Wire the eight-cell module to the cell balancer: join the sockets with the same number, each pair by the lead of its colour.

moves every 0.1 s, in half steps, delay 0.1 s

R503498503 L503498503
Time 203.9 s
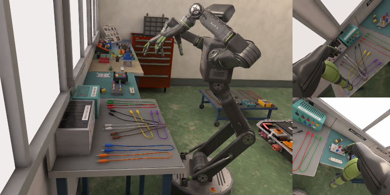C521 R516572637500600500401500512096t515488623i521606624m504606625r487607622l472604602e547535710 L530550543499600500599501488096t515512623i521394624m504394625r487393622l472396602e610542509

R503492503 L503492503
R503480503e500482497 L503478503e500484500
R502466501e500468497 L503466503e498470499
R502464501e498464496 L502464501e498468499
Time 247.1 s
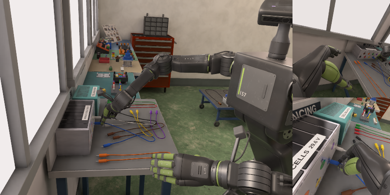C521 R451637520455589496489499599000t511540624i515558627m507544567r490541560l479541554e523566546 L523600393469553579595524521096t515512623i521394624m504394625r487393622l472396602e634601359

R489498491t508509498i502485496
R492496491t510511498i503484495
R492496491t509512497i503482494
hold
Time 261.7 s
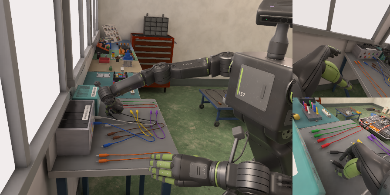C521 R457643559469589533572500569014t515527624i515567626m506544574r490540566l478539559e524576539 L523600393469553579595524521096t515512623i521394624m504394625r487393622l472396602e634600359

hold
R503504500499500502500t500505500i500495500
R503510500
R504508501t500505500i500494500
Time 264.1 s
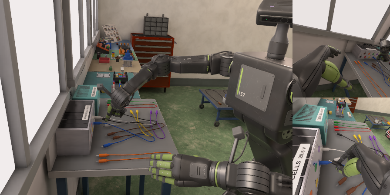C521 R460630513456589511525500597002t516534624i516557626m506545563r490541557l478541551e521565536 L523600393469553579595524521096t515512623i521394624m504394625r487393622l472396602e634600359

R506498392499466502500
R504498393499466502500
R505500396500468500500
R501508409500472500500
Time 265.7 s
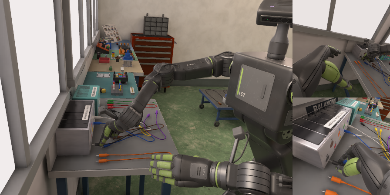C521 R459637472455589492482500598002t517535625i516557626m506545563r490543556l478541551e523570512 L523600392469553579595524521096t515512623i521394624m504394625r487393622l472396602e634600359

hold
hold
R498498506500500503500t501508497
R493500508499498504500
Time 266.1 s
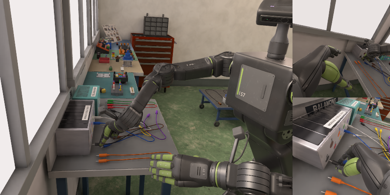C521 R459637472455589492482500598002t517535625i516557626m506545563r490543556l478541551e523570512 L523600393469553579595524521096t515512623i521394624m504394625r487393622l472396602e634600359

R489500507500498503500
R489498504
R493498502
hold
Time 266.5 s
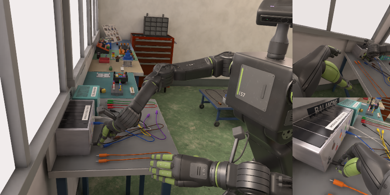C521 R457637473453588492482500598002t516534624i516557626m506545563r490543556l478541551e523570512 L523600393469553579595524521096t515512623i521394624m504394625r487393622l472396602e634600359

hold
hold
hold
R499498502t502510498i502488496
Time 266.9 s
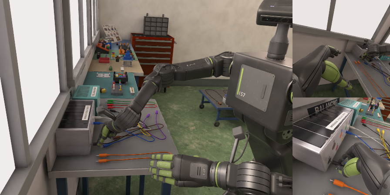C521 R457637473453588492482500598002t516534624i516557626m506545563r490543556l478541551e523571511 L523600393469553579595524521096t515512623i521394624m504394625r487393622l472396602e634600359

R497498500t502510497
R496498499t503512497i502487495
R496498499t503514496i503484494
R494498500t503516495i503482493
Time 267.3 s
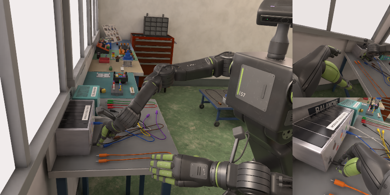C521 R456637473454588492482500598001t516535624i516557626m506545563r490543556l478541551e523571511 L523600393469553579595524521096t515512623i521394624m504394625r487393622l472396602e634600359

R492498501t504518494i504480492
R492498501t504520492i504478490
R496498499t504522491i503476488
R498502499t499512495i497487494
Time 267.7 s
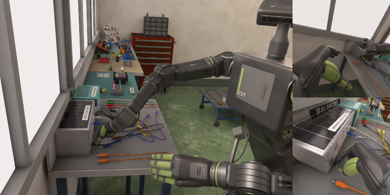C521 R455636473453588492482500598000t517541623i521551624m506545563r490543556l478541551e523571510 L523600393469553579595524521096t515512623i521394624m504394625r487393622l472396602e634600359

Rl500500501
Rt502513495i503486494m500499501
Rt502514494i503484492
hold
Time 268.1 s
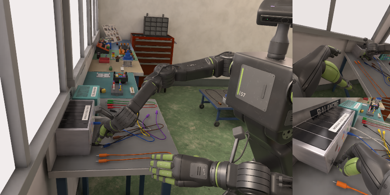C521 R454636473453588492482500598000t515541623i519552625m506545563r490543557l478541552e523571509 L523600393469553579595524521096t515512623i521394624m504394625r487393622l472396602e634600359

Rt501508497i499490495m500500502r500499502l501500501
Rt500497500i497501499m500500506r500497504l501498503
Rt500490502i497511501m500500506r500499506l500499505
Rt500489502i497512501m500499505r500499504l500499504
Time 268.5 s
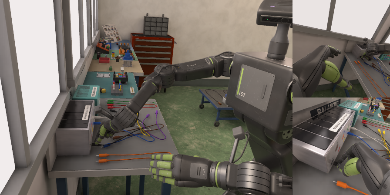C521 R454636472453588492482500598000t515541622i517553624m506544568r490541559l478540554e524571509 L523600393469553579595524521096t515512623i521394624m504394625r487393622l472396602e634600359

Rt500489502i498513502m500500502
Rt500495501m500500502r500500502l501500502
Rt500499500i500501500m500500502r500500502
Rm500500502r500500502
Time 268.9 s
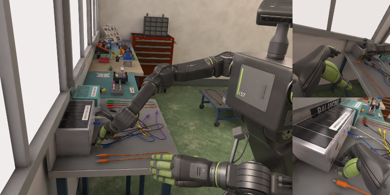C521 R454637472453588492482500598011t515529625i515566626m507544572r490541563l478540557e524571509 L523600392469553579595524521096t515512623i521394624m504394625r487393622l472396602e634600359

R509500505500504500500i500498500m500500502r500500502l500500501
R515504505500508500500
R519506503500508497500i500499500
R517504504500508497500l501499501
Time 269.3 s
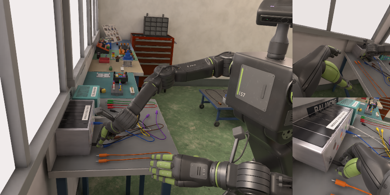C521 R456638472453588493485500599009t515530624i515564626m507544574r490541565l478540559e524571509 L523600393469553579595524521096t515512623i521394624m504394625r487393622l472396602e634600359

R512502505
hold
hold
hold
R503498505t500505500i501495500
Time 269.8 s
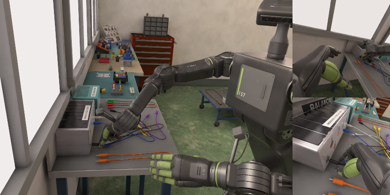C521 R458639473454589495488500599009t515530624i515564626m507544574r490541566l479539560e524572509 L523600393469553579595524521096t515512623i521394624m504394625r487393622l472396602e634600359

R505500507
Rt500505500i500494500
Rt500504500i500495500
R502498501498500499500t500504500i500495500
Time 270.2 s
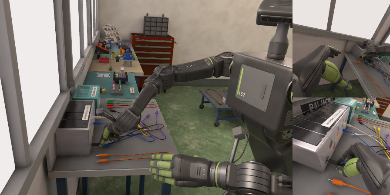C521 R458639473454589495488500599001t515535624i516558626m507544574r490541566l479539560e524572509 L523600393469553579595524521096t515512623i521394624m504394625r487393622l472396602e634600359

Rt500504500i501494500
Rt500505500i500499500
Rt501507497i502491496m500500499l500500499
R500496503t502513495i503485493m500500497r500500497l500500497
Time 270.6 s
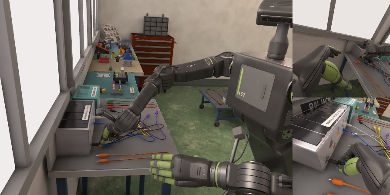C521 R458639473455589494488500599000t515538625i516556627m507544574r490541566l479539560e524572509 L523600393469553579595524521096t515512623i521394624m504394625r487393622l472396602e634600359

R499496502t502515494i503483492l501500497
R496494499t501517494i503481493m500500497r500500497
R493494496t502519493i504479492m500500497r500500497l501501497
R490492497t503519492i504479491m500500497
